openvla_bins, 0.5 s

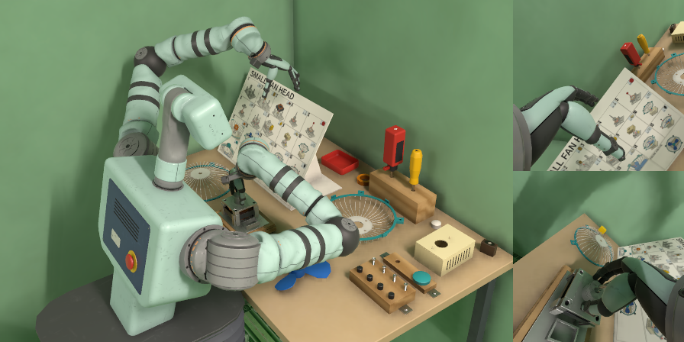R -48 68 1608, 3 85 53, -35 -49 80, 41, tips 13 12 105, 20 66 106, 6 66 105. L 68 -223 1637, 5 84 54, -92 25 -30, 81, tips 13 10 103, 18 -89 104, 3 -90 105. Base. Camera 1006, -5 -84 -54

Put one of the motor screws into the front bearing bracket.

127 106 113 128 128 128 135 127 129 128 128 128 128 128 128 128 128 128 128 128 128 128 255 128 128 128 128 128 128 128 128 128 128 128 128
